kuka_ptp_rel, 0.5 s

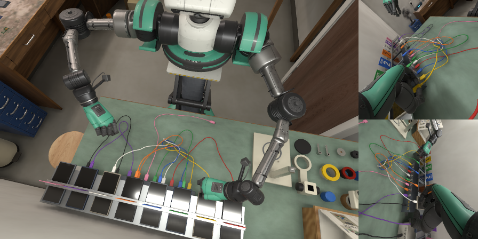R joints 94 86 -81 120 97 -54 -39, 476 -282 235, 34 -16 -93, 43 90 0, 14, tips 17 27 106, 18 67 107, 6 44 74, -10 40 66, -22 39 59. L joints 81 36 -76 61 113 -73 -77, 590 155 114, 7 -3 -100, 5 100 -3, 1, tips 19 -34 106, 19 -56 108, 6 -45 62, -10 -43 56, -22 -42 51. Torso joints 263. Base. Camera 671 56 909, -41 -9 -91, -20 98 0

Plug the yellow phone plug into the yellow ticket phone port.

R: PTP_REL {A1 -0.01, A2 -0.10, A3 -0.02, A4 -0.09, A5 -0.03, A6 -0.01, A7 0.02}
R: GRIP(14.2)
L: PTP_REL {A1 0.12, A2 -0.86, A3 0.09, A4 -1.46, A5 -0.01, A6 -0.32, A7 -0.54}
L: GRIP(0.0)
